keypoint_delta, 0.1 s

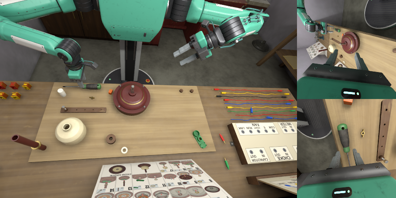R -262 626 438, 0 100 -1, 7 -1 -100, 42. L 199 406 454, -71 70 -7, 70 71 5, 56. Base. Camera 694, 13 86 50, 99 -15 0

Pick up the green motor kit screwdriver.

R500505500 L500500500 B500500500
